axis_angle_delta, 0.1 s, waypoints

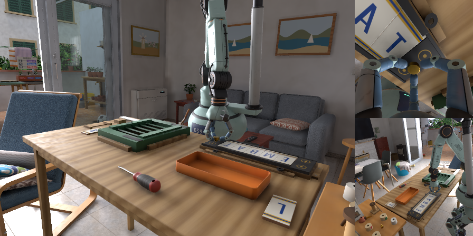R 233 186 30, 0 0 -100, 32 -95 0, 31, tips 0 -24 132, 20 12 132, -20 12 132. Base. Camera 1058 636 319, -76 -61 -21, -63 78 3

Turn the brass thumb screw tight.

position: 0.0 0.0 -0.1; rotation: 0.00 0.00 1.00 15.7; gripper: 3.1; thumb: 0.0 0.0 0.0; index: 0.0 0.1 0.0; middle: 0.0 0.0 0.0
base: 0.0 -0.1 0.0
